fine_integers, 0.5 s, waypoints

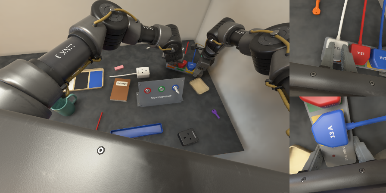R 679 -181 18, 2 11 -99, 99 -15 0, 61. L 697 -33 67, 64 -10 -76, -15 -99 0, 16. Base. Camera 112 14 628, 47 10 -88, 21 -98 0
67872,-18137,1755,-23255,-19952,-1335,6117,69709,-3256,6724,28946,-2145,10573,1590,0,0,0

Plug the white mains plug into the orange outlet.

67789,-18120,2253,-23138,-20043,-1280,7120,69834,-3212,7540,29002,-2133,10528,1674,8,0,-4
